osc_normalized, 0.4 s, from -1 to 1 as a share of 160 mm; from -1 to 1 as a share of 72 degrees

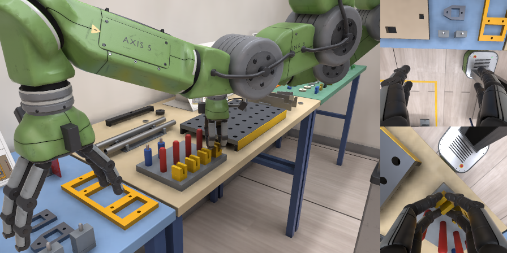R 360 54 918, 0 0 -100, -71 71 0, 3, tips 19 -9 146, 18 10 146, -18 10 146, -18 -11 146. L 255 586 1052, 0 0 -100, 0 -100 0, 126, tips 18 74 147, 18 -74 147, -18 -74 147, -18 74 147. Base. Camera -111 759 1322, 58 -72 -38, -78 -63 -1

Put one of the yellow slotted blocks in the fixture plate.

[0.000, -0.003, 0.145, 0.000, 0.000, 0.000, 1.00, 0.000, 0.000, 0.000, 0.000, 0.000, 0.000, 0.000, 0.000, 0.000, 0.000, 0.004, -0.006, 0.000, 0.000, 0.000, 0.000, 0.000, 0.000, -1.00, 0.000, 0.000, 0.000, 0.000, 0.000, 0.000, 0.000, 0.000, 0.000, 0.000, 0.000, 0.000, 0.000, 0.000, 0.000]
